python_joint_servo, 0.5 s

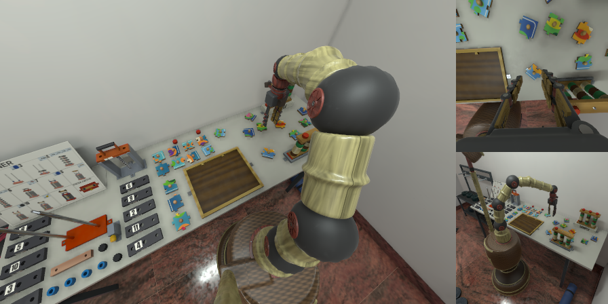R joints 13 7 24 84 -1 65 150, 588 -134 245, -1 -2 -100, 31 -95 2, 46. Torso joints 84. Base. Head -9 56. Camera 47 178 823, 55 -9 -83, -16 -99 0
arm.servo_j([0.226, 0.123, 0.427, 1.466, -0.022, 1.127, 2.614])
arm.gripper.move(0.046)
torso.move(0.084)
base.move(0.000, 0.000, 0.000)
head.move(-0.159, 0.977)

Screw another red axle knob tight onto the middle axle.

arm.servo_j([0.056, 0.219, 0.437, 1.401, -0.011, 1.081, 2.403])
